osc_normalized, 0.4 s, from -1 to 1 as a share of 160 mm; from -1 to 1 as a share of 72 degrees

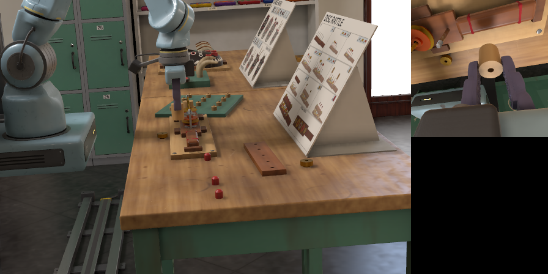R 411 -145 103, 0 0 -100, -1 -100 0, 26. Base. Camera 392 -1677 405, 5 97 -25, 100 -7 -6

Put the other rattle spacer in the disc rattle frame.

[0.157, 0.311, 0.105, 0.000, 0.000, 0.000, 1.00, 0.000, 0.000, 0.000]
